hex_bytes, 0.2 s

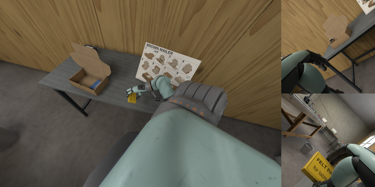R -30 492 320, -42 91 -1, -91 -42 -3, 44, tips 13 8 104, 18 64 105, 3 65 105. L -390 492 -137, -8 91 41, 18 42 -89, 59, tips 13 -3 104, 18 -75 105, 4 -75 105. Base. Head -52 53. Camera 1428, 4 82 57, 100 -5 0

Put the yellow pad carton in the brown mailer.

800800800800800800A3980080080080080080080080080080080080080080080043C800800800800800800800800800A968BB79F800800
